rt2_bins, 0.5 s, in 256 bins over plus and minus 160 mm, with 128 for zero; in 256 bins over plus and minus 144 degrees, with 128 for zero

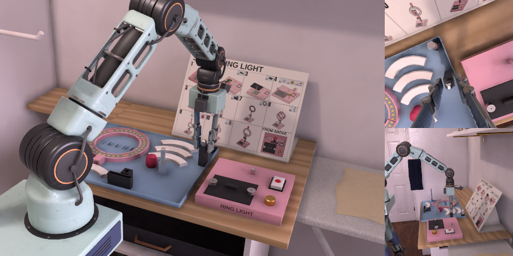R 583 -96 82, 0 0 -100, -7 -100 0, 33. Base. Camera -559 -526 754, 82 34 -45, 41 -91 5

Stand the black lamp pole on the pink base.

0 128 128 125 128 128 128 255 128 128 128
